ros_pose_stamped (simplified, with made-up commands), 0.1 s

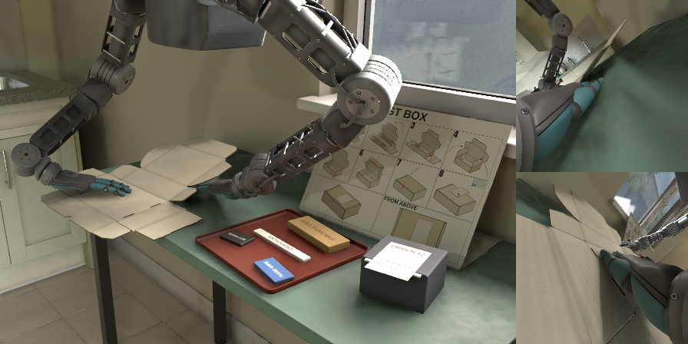R 201 -245 752, -29 19 -94, -79 50 35, 33, tips 56 104 75, 27 147 92, 5 157 97, -18 148 94. L -55 -14 765, 10 -29 -95, -29 90 -31, 30, tips 55 -104 75, 26 -145 95, 4 -153 102, -18 -145 97. Base. Camera 507 1123 1330, -48 -81 -33, -86 51 0
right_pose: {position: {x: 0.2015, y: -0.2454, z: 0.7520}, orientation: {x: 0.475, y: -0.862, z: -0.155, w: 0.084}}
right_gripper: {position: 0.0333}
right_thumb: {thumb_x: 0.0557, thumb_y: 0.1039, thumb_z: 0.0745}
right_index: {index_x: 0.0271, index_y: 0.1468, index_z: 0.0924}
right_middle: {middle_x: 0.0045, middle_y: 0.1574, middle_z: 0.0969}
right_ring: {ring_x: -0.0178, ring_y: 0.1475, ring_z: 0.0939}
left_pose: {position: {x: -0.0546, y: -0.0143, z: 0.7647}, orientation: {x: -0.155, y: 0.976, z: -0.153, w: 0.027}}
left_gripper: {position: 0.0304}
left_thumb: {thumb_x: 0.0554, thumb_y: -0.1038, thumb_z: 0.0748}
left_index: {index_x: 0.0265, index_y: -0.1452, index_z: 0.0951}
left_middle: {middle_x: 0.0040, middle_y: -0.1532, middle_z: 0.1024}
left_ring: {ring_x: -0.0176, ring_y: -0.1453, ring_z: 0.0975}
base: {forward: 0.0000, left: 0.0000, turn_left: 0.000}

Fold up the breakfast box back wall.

right_pose: {position: {x: 0.2037, y: -0.2468, z: 0.7476}, orientation: {x: 0.476, y: -0.865, z: -0.137, w: 0.079}}
right_gripper: {position: 0.0181}
right_thumb: {thumb_x: 0.0556, thumb_y: 0.1037, thumb_z: 0.0748}
right_index: {index_x: 0.0261, index_y: 0.1388, index_z: 0.1014}
right_middle: {middle_x: 0.0035, middle_y: 0.1474, middle_z: 0.1089}
right_ring: {ring_x: -0.0178, ring_y: 0.1415, ring_z: 0.0999}
left_pose: {position: {x: -0.0540, y: -0.0145, z: 0.7665}, orientation: {x: -0.155, y: 0.975, z: -0.156, w: 0.029}}
left_gripper: {position: 0.0315}
left_thumb: {thumb_x: 0.0553, thumb_y: -0.1039, thumb_z: 0.0748}
left_index: {index_x: 0.0272, index_y: -0.1448, index_z: 0.0958}
left_middle: {middle_x: 0.0049, middle_y: -0.1557, middle_z: 0.0991}
left_ring: {ring_x: -0.0186, ring_y: -0.1503, ring_z: 0.0875}
